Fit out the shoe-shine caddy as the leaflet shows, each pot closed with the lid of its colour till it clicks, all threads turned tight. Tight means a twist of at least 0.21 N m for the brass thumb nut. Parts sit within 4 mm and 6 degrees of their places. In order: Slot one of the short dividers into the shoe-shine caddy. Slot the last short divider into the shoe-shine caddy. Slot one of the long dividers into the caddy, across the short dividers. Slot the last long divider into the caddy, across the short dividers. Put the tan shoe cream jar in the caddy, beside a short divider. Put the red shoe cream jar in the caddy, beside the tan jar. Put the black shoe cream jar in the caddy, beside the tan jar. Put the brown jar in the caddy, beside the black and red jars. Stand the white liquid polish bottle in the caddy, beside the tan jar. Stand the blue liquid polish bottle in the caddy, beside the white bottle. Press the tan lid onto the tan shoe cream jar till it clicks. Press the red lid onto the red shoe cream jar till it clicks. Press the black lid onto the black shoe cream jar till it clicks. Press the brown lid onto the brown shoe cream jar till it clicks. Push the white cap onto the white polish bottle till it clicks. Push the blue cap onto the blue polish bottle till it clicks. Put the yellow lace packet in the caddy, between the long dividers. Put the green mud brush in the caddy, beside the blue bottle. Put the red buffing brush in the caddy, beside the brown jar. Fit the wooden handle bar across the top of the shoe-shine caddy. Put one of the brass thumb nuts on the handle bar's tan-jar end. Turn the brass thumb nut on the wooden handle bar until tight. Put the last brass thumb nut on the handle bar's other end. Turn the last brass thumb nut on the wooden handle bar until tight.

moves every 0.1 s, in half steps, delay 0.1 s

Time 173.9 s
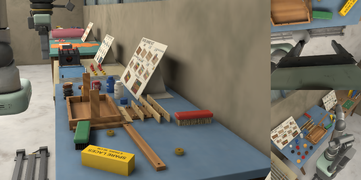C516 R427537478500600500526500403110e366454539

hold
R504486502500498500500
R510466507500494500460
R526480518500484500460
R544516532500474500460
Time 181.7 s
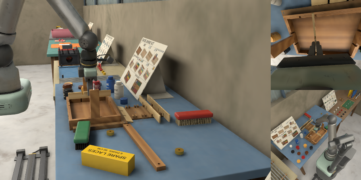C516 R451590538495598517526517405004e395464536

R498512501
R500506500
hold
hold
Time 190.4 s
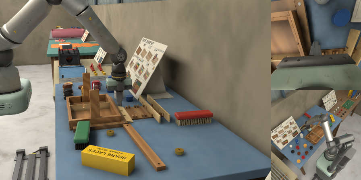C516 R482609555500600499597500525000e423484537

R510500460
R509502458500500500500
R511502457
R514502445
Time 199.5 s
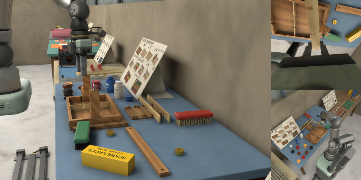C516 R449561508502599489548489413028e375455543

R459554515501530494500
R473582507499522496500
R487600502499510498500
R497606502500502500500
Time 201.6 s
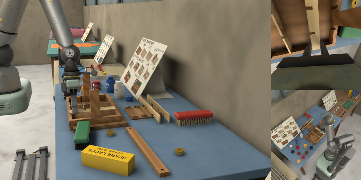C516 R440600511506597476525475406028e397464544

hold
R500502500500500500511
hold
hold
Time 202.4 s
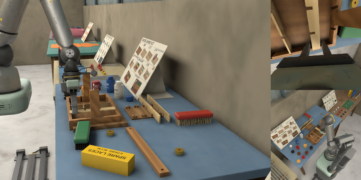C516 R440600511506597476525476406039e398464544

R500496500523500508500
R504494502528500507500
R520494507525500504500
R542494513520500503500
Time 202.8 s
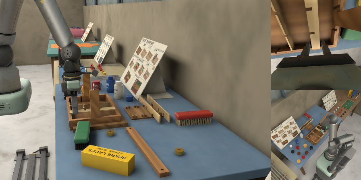C516 R441599512502600493525493403039e394464532

R560498518
R565500517504500502500
R553500515
R533500508
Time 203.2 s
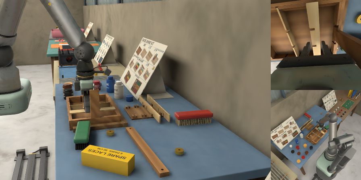C516 R454599515500600500525500403039e399468528

R518500504499500498500
R511502502
R506506501490500497500
R502508499481500494500
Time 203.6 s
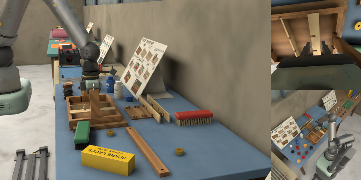C516 R457599516500600499525499403039e402470528

R498506501472500493500
R499504498470500493500
R500504497467500492500
R500504497466500491500
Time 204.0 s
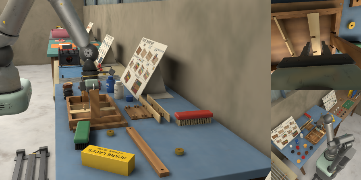C516 R457600516506598479525478406039e404468540

R502504499466500491500
R500502497467500492500
R501502494467500492500
R501502494466500491495
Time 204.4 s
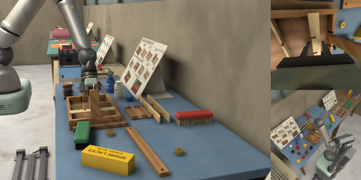C516 R457601515512589455523454414039e409471563

R502502496466500491500
R502498496467500492500
R501498494475500493500
R500498497484500495500e501544562
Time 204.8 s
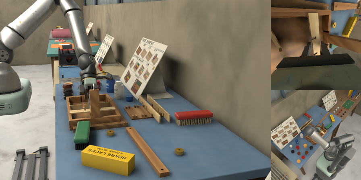C516 R458601514518575436519433428034e413485593

R500500497492500499500
R502500499496500501466
R502494493
R503488490500500500500
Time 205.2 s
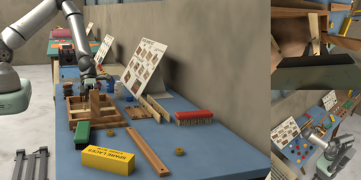C516 R458601513518570431518429432020e413490601

R501500494
hold
hold
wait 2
R498498501508500501500
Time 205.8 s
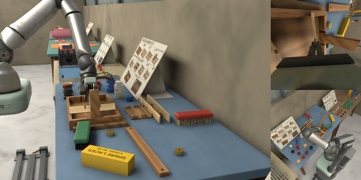C516 R458599512519571432518429432004e413489599

R498494504518500504500
R496496505526500508500
R497500510532500509500
R497500510536500508500
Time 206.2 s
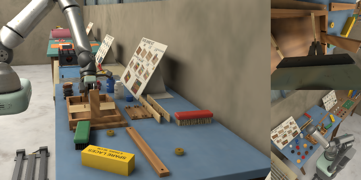C516 R458599513516579440520438424004e411479585

R497500512536500508500
R498500511536500508500
R497500512537500510500
R497498512537500510500
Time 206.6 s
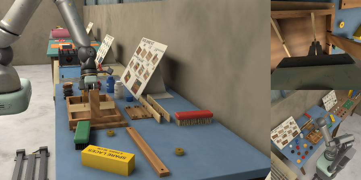C516 R457599516510592463523461411004e406468556

R497500512536500508500
R497500512535498507500
R496500511533498508500
R499502508525500507500
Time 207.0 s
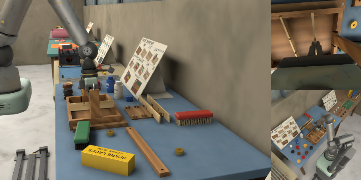C516 R456599518504599488526487404004e402467536

R500506507515500504500
R498508504
R500508500
R500506500
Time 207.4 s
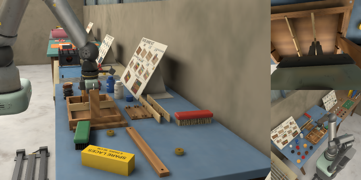C516 R456599520501600501526500403004e401469529

hold
hold
R500504500500500500512
hold
hold
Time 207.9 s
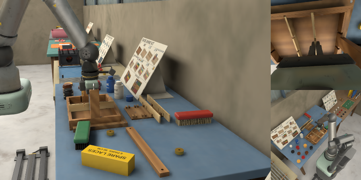C516 R456600520501600501526500403004e402469529

R500500500
R500484500
R500460500
R500438500499500506506
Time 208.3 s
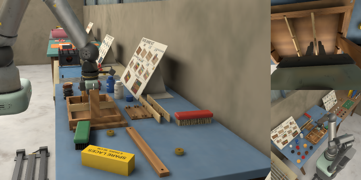C516 R456599520501600501526500404016e401469529

R500424500496500515500
R500436500493500525500
R500466500493500530500
R500490500491500534500
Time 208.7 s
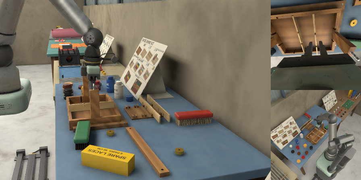C516 R456584520490600498526500403022e396465533

R502500499491500534500
R500502500491500534500
R500502500491500534500
R500500500489500533500
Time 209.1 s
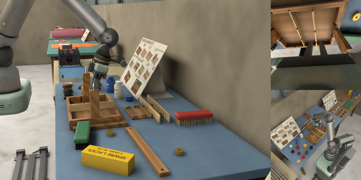C516 R456583520465593491526501403022e407471535

R500502500491500532500
R500510500493500525500
R500522500497500512500
R500524500499500506500
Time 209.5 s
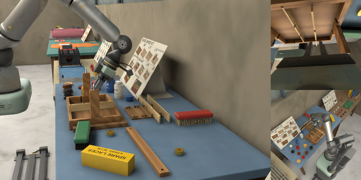C516 R456584520445582485526500403022e418480536

R500518500
R500510500
R500502500
hold
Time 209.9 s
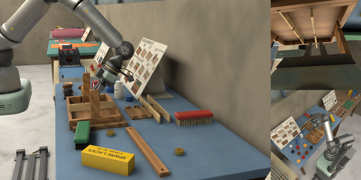C516 R456588520443581485526500403022e420482535

hold
hold
R500518500
R498536501
R497536500
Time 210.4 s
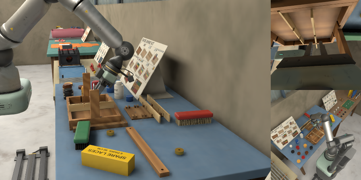C516 R456589520443581485526500403022e421483535

R497524500
R500514500
R500510500
hold
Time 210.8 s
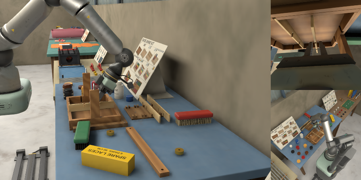C516 R456595520443581485526500403022e424486535

hold
R500500500
hold
R500500500500498500478
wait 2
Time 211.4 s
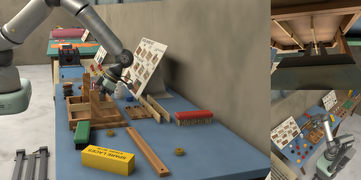C516 R456596519443581485526500404017e424486535

hold
R500496500
R499478506
R496462515
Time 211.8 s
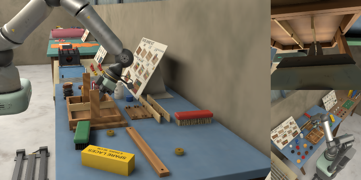C516 R456595520443581485527500404004e424486535

R488470544506500501500
R480488574512502503500
R478502588514502505500
R478508591514500505500e498498511
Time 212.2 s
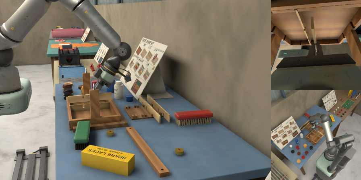C516 R453590532442581490526506404004e420481538

R479510583512500503500
R482508570512502503500
R488506551
R493504530506500501500
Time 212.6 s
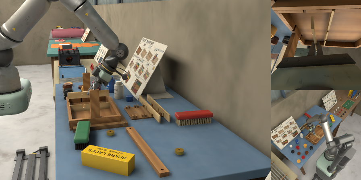C516 R448592549440580497525515405004e420481541

R496502518
R497502510
hold
hold
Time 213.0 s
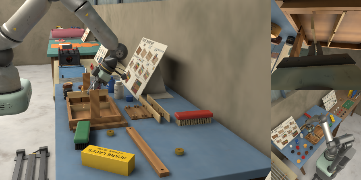C516 R447593552440580498526517405004e420481542

hold
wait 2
R500506500501500502500
R503514500
R503514500
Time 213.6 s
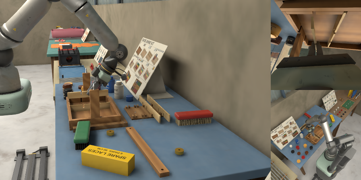C516 R447594552439579498525518405004e421481542

R501508502
R500506500
R500508500
R500508500
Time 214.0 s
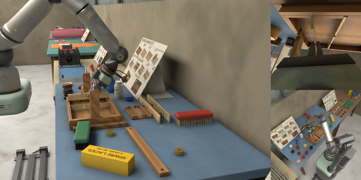C516 R448596552439579498525518405004e422483542

R500506500
R502506496
R504506495
R505508496493500498500
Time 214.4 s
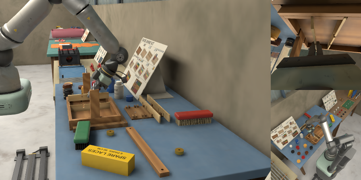C516 R448596552440580499526518405004e423484542

R502506499488500497500
R501506502484500495500
R500506503481500494500
R498504501485500496500
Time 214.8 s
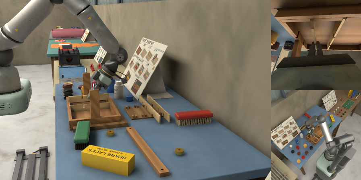C516 R448598552441581491525508404004e423483545

R498502501492500499500
R500500500494500499500
hold
R500500500
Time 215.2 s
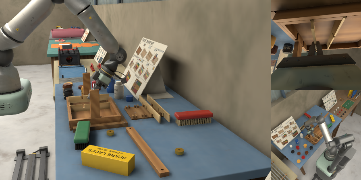C516 R448598552443581486526501403004e423483548

hold
hold
R500512500
R500524500
R500524500
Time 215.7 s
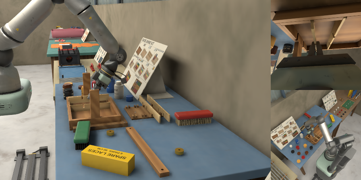C516 R448599552443581486526501403004e423484548

R501518502
R501512502
R500508500
hold
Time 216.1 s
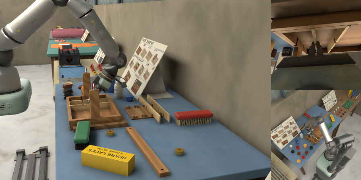C516 R448603552443581486526501403004e426486548

hold
R500504500499500498512
hold
hold
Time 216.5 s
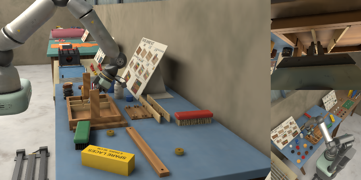C516 R448604552443581485526500403016e426486548

hold
R500484500
R500456500
R504432499502496499506
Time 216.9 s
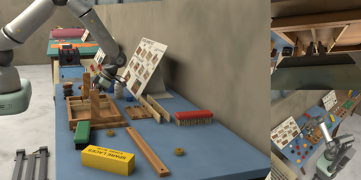C516 R448601552443581485526500403016e425485549

R515420497502490496500
R528438491502482493500
R542476486503472490500
R551502485504466489500
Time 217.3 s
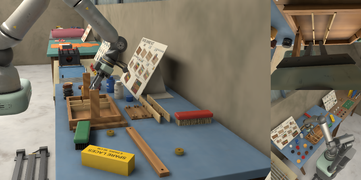C516 R453587551449584481536501407022e417477549

R552508486506466488500
R552508486506466488500
R554510485507466490500
R552510486509466488500
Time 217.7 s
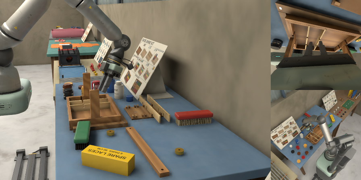C516 R464589548462588473559501419022e419479549

R552508486509466488500
R552506489510466490500
R553508491510466490500
R552508489510466490500
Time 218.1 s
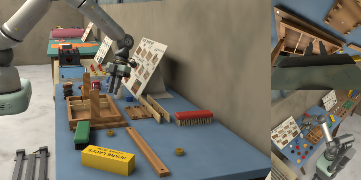C516 R476591545476593472578501438022e420480547

R552508489511466492500e507512472
R552508489512466493500
R552508489512466493500
R551508492512464493500
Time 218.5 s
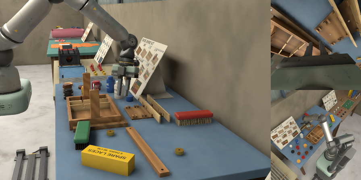C516 R488592543488596476592501460022e422483542

R550508490514466495500
R550506490515466497500
R548508492515466497500
R548508492513466498500
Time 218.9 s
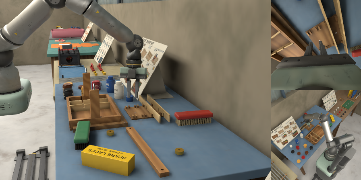C516 R499594541497599484599501486022e425488535

R548506492513466498500
R548506492514466499500
R546506491513468500500
R538508494511474502500
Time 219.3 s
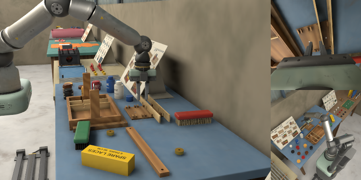C516 R509595539500600494599501513022e429496528

R525506497508482501500
R515502497504488499500
R509500498502494499500
R504500499
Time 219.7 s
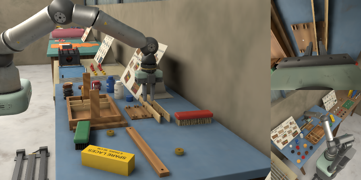C516 R515596538500600500597500525022e432503525

R503500500500500500500
hold
hold
R498518501
R498536501
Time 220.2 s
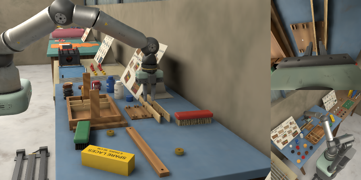C516 R515596538500600500597500526022e433503525

R500536500
R500524500
R500514500
R500510500
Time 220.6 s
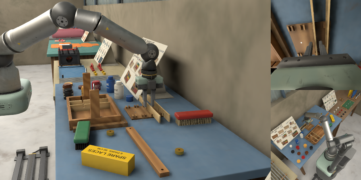C516 R515603538500600500597500525022e434506525

hold
hold
hold
R500500500500498500478
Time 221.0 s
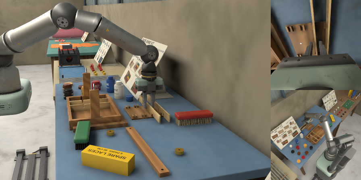C516 R515605538500600500597500525022e434507525

hold
hold
hold
R497486500
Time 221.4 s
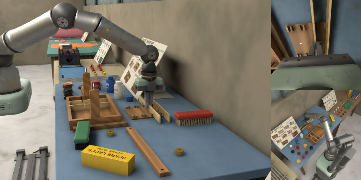C516 R515604538500600500596500526004e434507525

R497462500
R479444498501500502500
R446444498499500506500
R419454495498502507500
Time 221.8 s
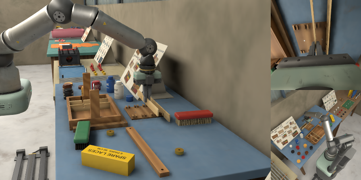C516 R511596538499600500596501526004e431502524

R405474496499500508500e445436483
R398488493498500511500e447444482
R395490493498500511500
R395490496498500511500
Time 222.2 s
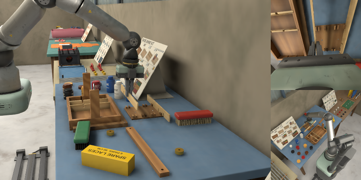C516 R490590537493600498596507526004e420487522

R395490496498500511500
R399492495498500511500
R406496495497500510500
R429506495499500508500
